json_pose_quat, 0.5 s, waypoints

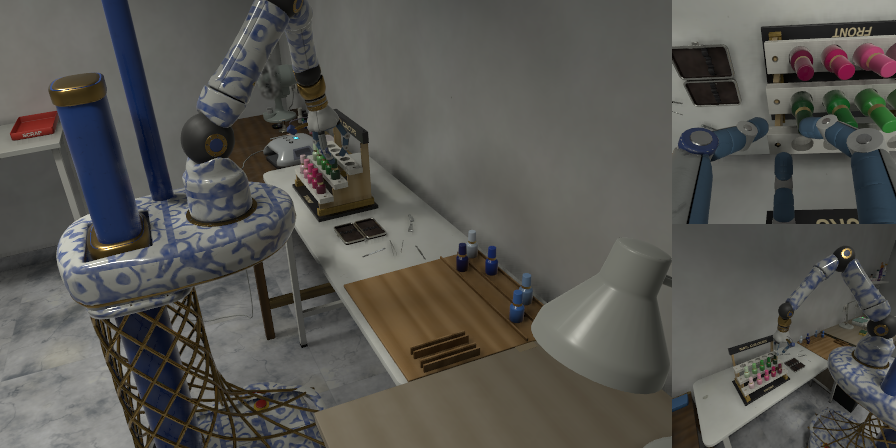R 420 288 185, 20 0 -98, 52 85 11, 33, tips 0 -25 147, 21 12 146, -21 12 147. Base. Camera -36 -1220 778, 25 85 -46, 94 -32 -9
{"arm": {"position": [0.420, 0.288, 0.185], "rotation": [0.097, 0.275, 0.956, 0.027], "gripper": 0.033, "thumb": [0.000, -0.025, 0.147], "index": [0.021, 0.012, 0.146], "middle": [-0.021, 0.012, 0.147]}, "base": [0.000, 0.000, 0.000]}

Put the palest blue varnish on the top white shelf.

{"arm": {"position": [0.469, 0.155, 0.176], "rotation": [0.109, 0.388, 0.913, 0.055], "gripper": 0.034, "index": [0.022, 0.012, 0.146]}}
